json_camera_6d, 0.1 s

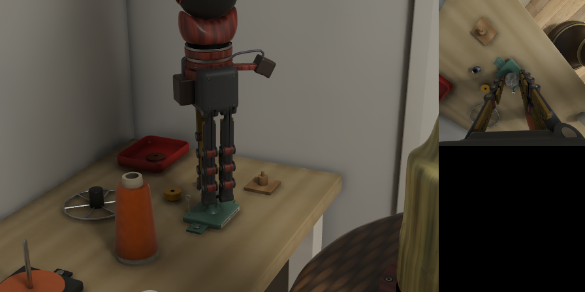R -12 53 1045, 1 92 38, 37 35 -86, 34. Base. Camera 496, -1 -93 -38
{"arm": {"position": [-0.012, 0.053, 1.045], "rotation": [0.930, -0.153, 0.334, 0.367, 0.350, -0.862], "gripper": 0.034}, "base": [0.000, 0.000, 0.000]}

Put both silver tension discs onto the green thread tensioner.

{"arm": {"position": [-0.011, 0.053, 1.045], "rotation": [0.930, -0.153, 0.333, 0.366, 0.350, -0.862], "gripper": 0.042}, "base": [0.000, 0.000, 0.000]}
